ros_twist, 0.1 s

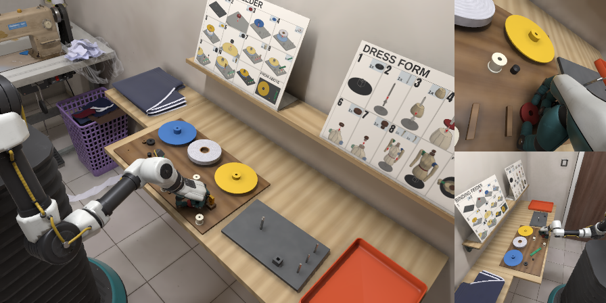R 382 -407 5, 0 -1 -100, 81 -59 0, 18, tips 17 23 106, 17 68 107, 6 43 70, -10 40 62, -21 39 56. Base. Camera -214 -892 919, 64 40 -66, 58 -81 8

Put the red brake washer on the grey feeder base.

twist: {linear: {x: 0.006, y: 0.002, z: 0.089}, angular: {x: 0.00, y: 0.00, z: 0.00}}
gripper: {position: 0.003}
thumb: {thumb_x: 0.002, thumb_y: -0.024, thumb_z: 0.004}
index: {index_x: 0.007, index_y: 0.012, index_z: 0.004}
middle: {middle_x: 0.000, middle_y: 0.001, middle_z: -0.017}
ring: {ring_x: 0.001, ring_y: -0.001, ring_z: -0.016}
little: {little_x: 0.000, little_y: 0.000, little_z: 0.000}
cmd_vel: {linear: {x: 0.000, y: 0.000}, angular: {z: 0.00}}
